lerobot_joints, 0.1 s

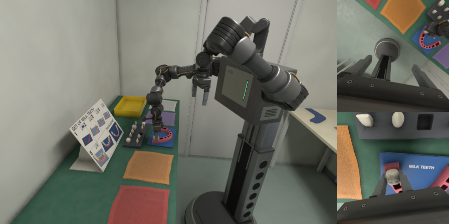R joints 75 38 -108 98 -64 -16 159, 464 -285 848, 1 0 -100, -19 -98 0, 32. L joints 124 -7 -87 118 -71 29 -140, 309 -45 1213, 0 0 -100, 0 -100 0, 110. Torso joints 842. Base. Camera 804 818 1588, -32 -85 -43, -94 33 6
{"right_j1.pos": 74.6, "right_j2.pos": 38.4, "right_j3.pos": -108.0, "right_j4.pos": 98.1, "right_j5.pos": -64.0, "right_j6.pos": -15.9, "right_j7.pos": 158.8, "right_grip.pos": 29, "left_j1.pos": 124.5, "left_j2.pos": -6.5, "left_j3.pos": -87.5, "left_j4.pos": 117.7, "left_j5.pos": -70.9, "left_j6.pos": 29.0, "left_j7.pos": -140.0, "left_grip.pos": 100, "t1.pos": 842.2, "forward.pos": 0.0, "left.pos": 0.0, "turn_left.pos": 0.0}

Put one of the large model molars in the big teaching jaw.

{"right_j1.pos": 73.0, "right_j2.pos": 37.7, "right_j3.pos": -108.5, "right_j4.pos": 95.5, "right_j5.pos": -62.1, "right_j6.pos": -15.9, "right_j7.pos": 156.6, "right_grip.pos": 20, "left_j1.pos": 124.5, "left_j2.pos": -6.5, "left_j3.pos": -88.0, "left_j4.pos": 116.4, "left_j5.pos": -71.1, "left_j6.pos": 29.5, "left_j7.pos": -141.4, "left_grip.pos": 100, "t1.pos": 840.6, "forward.pos": 0.0, "left.pos": 0.0, "turn_left.pos": 0.0}
